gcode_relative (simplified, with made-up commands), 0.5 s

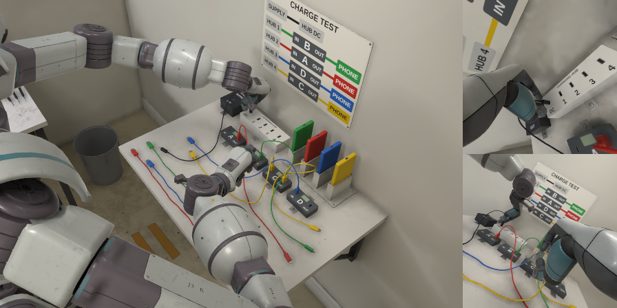R 608 -58 931, 55 15 -82, 80 20 57, 10, tips 24 37 133, 26 80 135, 9 55 92. L 839 215 884, -1 38 -93, -100 -4 0, 8, tips 22 -39 153, 24 -79 155, 9 -54 93. Base. Camera 73 -696 1882, 41 55 -73, 80 -60 0

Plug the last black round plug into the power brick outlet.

T2 G91 G1 X0.9 Y0.0 Z1.3 A0.0 B0.0 C0.0 S17.5
T2 M100 (thumb) 1.0 -3.2 0.1
T2 M100 (index) 2.9 2.3 0.0
